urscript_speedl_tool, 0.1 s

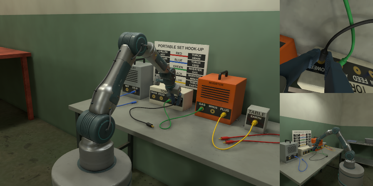R 242 489 1420, 28 88 38, -80 0 60, 19. Base. Camera 1405, 1 29 96, 100 -2 0

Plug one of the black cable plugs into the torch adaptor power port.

speedl(in_tool([-0.020, -0.005, 0.016, 0.00, 0.00, 0.00]), a=5)
rq_move(254)
set_base([0.000, 0.000, 0.00])
